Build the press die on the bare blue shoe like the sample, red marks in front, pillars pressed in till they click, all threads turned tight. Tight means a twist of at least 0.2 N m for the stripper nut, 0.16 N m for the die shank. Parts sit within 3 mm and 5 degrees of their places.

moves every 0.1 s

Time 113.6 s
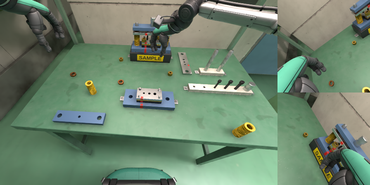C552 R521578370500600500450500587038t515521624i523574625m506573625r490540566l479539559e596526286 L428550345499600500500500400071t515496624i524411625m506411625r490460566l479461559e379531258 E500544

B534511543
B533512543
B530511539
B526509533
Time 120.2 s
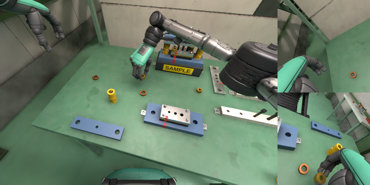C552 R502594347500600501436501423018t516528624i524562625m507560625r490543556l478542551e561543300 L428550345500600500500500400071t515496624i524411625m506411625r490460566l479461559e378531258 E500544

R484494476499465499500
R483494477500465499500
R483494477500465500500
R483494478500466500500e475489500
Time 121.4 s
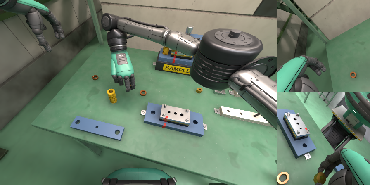C552 R489590329500600500526500403017t516529624i524562625m506560625r490543556l478542551e541537299 L428550345500600500500500400071t515496624i524411625m506411625r490460566l479461559e378531258 E500544

B497499495
B487496482
B473492464
B462490449
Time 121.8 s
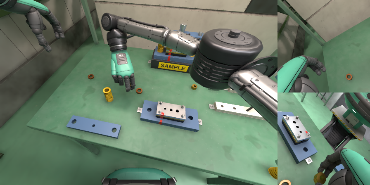C552 R489590328501600499526499403017t516529624i524562625m506560625r490543556l478542551e542537297 L428551345500600499500499400071t515496624i524411625m506411625r490460566l479461559e379530256 E500544

B456488441
B456488441
B461490448
B472493462
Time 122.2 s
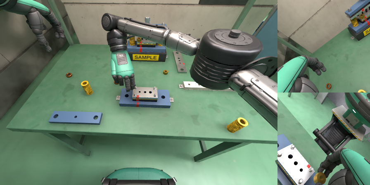C551 R489590329500600501526501403017t516529624i524562625m506560625r490543556l478542551e540537300 L428549345499600500500500400071t515496624i524411625m506411625r490460566l479461559e377531259 E500544

B486496480
hold
hold
R499501503
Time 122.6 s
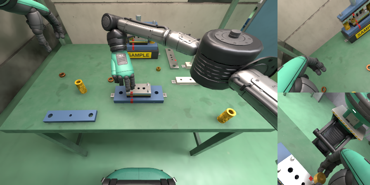C552 R489590329500600500526500403017t516529624i524562625m506560625r490543556l478542551e541537299 L428550345499600500500500400071t515496624i524411625m506411625r490460566l479461559e378531258 E500544

hold
hold
hold
hold
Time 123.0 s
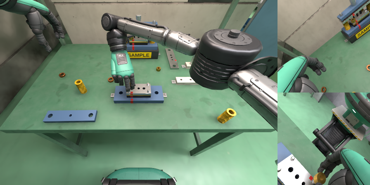C552 R489590329500600500526500403017t516529624i524562625m506560625r490543556l478542551e541537300 L428550345500600500500500400071t515496624i524411625m506411625r490460566l479461559e378531259 E500544

hold
R499505500
R499509499
R499508499
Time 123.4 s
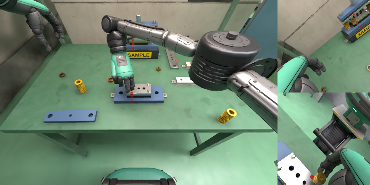C552 R488592329500600500526500403017t516529624i524562625m506560625r490543556l478542551e540538299 L428550345500600500500500400071t515496624i524411625m506411625r490460566l479461559e378531258 E500544

hold
hold
hold
R501499500499500500500
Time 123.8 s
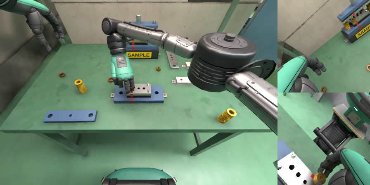C552 R488593329500600500526500403017t516529624i524562625m506560625r490543556l478542551e540538299 L428550345500600500500500400071t515496624i524411625m506411625r490460566l479461559e378531258 E500544

R500500500498500500500
R499502500497500500500
R499504500
R500504500e497498500
